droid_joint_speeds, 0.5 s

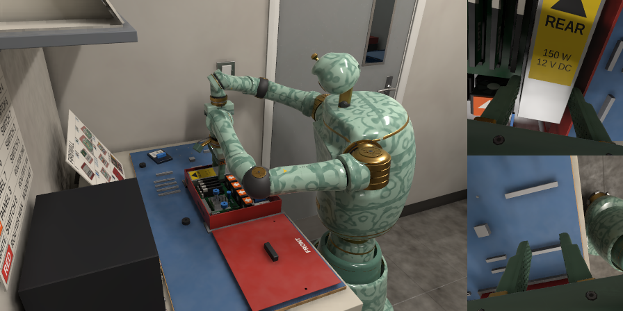R joints 109 43 -76 96 148 -137 -5, 532 -233 128, -1 0 -100, -94 -35 1, 35. L joints 96 9 -71 84 -140 120 52, 534 -25 63, 4 -16 -99, 34 -93 17, 57. Torso joints 224. Base. Camera 503 1087 703, -2 -89 -46, -100 2 1

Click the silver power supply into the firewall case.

[0.00, 0.00, 0.00, 0.00, 0.00, 0.00, -0.01, 0.68, 0.17, -0.06, -0.06, -0.17, 0.07, 0.11, -0.12, 0.48, 0.000, 0.000, 0.000, -0.002]
